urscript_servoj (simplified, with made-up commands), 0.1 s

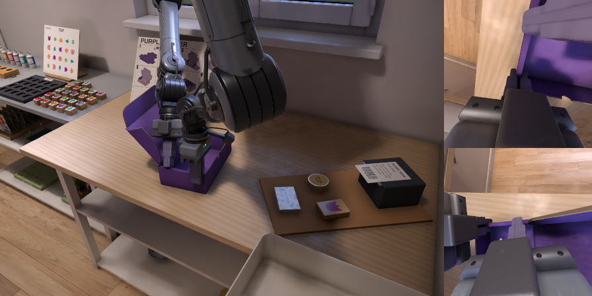R joints 27 30 -112 94 1 -23 39, 146 26 78, 5 60 -80, 97 -23 -12, 0. L joints -20 20 -69 93 39 -66 16, 61 63 54, 3 7 -100, -31 -95 -7, 10. Torso joints 756. Base. Camera -44 768 619, 4 -83 -55, -100 -3 -3
right: servoj([0.4787, 0.5181, -1.9483, 1.6353, 0.0262, -0.4067, 0.6760])
right: rq_move(255)
left: servoj([-0.3514, 0.3426, -1.2110, 1.6277, 0.6849, -1.1565, 0.2773])
left: rq_move(228)
set_torso([0.756])
set_base([0.000, 0.000, 0.0000])

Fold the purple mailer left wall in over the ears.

right: servoj([0.4693, 0.5009, -1.9475, 1.5957, 0.0144, -0.4092, 0.6853])
left: servoj([-0.3485, 0.3383, -1.2140, 1.6168, 0.6882, -1.1600, 0.2768])
left: rq_move(229)
set_torso([0.755])
set_base([0.000, 0.000, -0.0003])
